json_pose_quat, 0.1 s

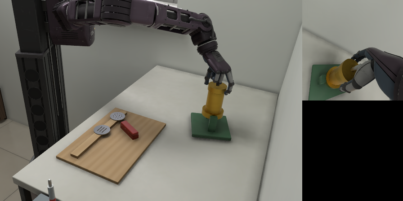R 583 -375 165, -1 1 -100, 69 -72 -1, 68, tips 13 -1 104, 20 80 105, 5 80 105, -8 34 52, -18 33 47. Base. Camera 335 -1200 569, 4 87 -49, 100 -1 6
{"arm": {"position": [0.583, -0.375, 0.165], "rotation": [0.005, -0.927, -0.374, 0.004], "gripper": 0.068, "thumb": [0.013, -0.001, 0.104], "index": [0.020, 0.080, 0.105], "middle": [0.005, 0.080, 0.105], "ring": [-0.008, 0.034, 0.052], "little": [-0.018, 0.033, 0.047]}, "base": [0.000, 0.000, 0.000]}

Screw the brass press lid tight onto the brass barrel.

{"arm": {"position": [0.584, -0.376, 0.166], "rotation": [0.001, -0.796, -0.605, 0.001], "ring": [-0.008, 0.034, 0.053], "little": [-0.018, 0.033, 0.048]}}
